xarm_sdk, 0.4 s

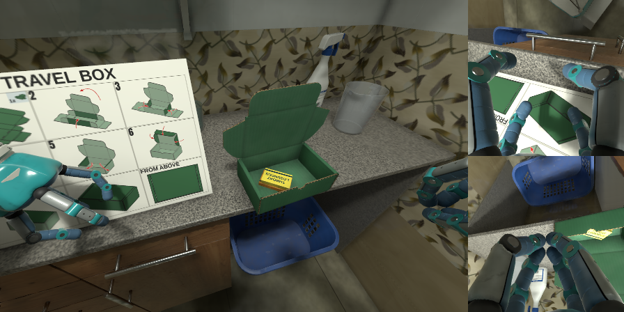R 318 -197 176, 41 0 -91, 52 82 24, 7, tips 0 -10 123, 10 0 127, 0 10 123, -10 0 123. L 259 287 88, 13 -43 -89, -95 20 -23, 52, tips 0 33 124, 48 0 123, 0 -33 123, -48 0 123. Base. Head 12 42. Camera 157 18 357, 73 16 -67, 21 -98 0
right.set_servo_cartesian([318.0, -196.9, 176.4, 165.5, 19.4, 142.4])
right.set_gripper_position(46)
right.move_thumb(0.0, -10.0, 123.0)
right.move_index(9.5, 0.0, 127.1)
right.move_middle(0.0, 10.2, 123.4)
right.move_ring(-10.3, 0.0, 123.4)
left.set_servo_cartesian([258.6, 287.0, 88.2, -165.3, -22.3, -107.8])
left.set_gripper_position(354)
left.move_thumb(0.0, 32.8, 123.5)
left.move_index(48.4, 0.0, 122.8)
left.move_middle(0.0, -33.1, 122.8)
left.move_ring(-48.1, 0.0, 123.4)
base.move(0.0, 0.0, 0.0)
head.move(12.1, 42.0)

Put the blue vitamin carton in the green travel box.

right.set_servo_cartesian([317.9, -196.8, 176.5, 165.5, 19.4, 142.4])
right.set_gripper_position(47)
right.move_thumb(0.0, -10.8, 123.1)
right.move_index(9.5, 0.0, 126.7)
right.move_middle(0.0, 10.1, 123.4)
right.move_ring(-10.3, 0.0, 123.5)
left.set_servo_cartesian([203.0, 355.5, 82.5, -165.3, -20.6, -108.7])
left.set_gripper_position(355)
left.move_index(48.3, 0.0, 123.5)
left.move_middle(0.0, -33.4, 122.8)
left.move_ring(-48.4, 0.0, 123.4)
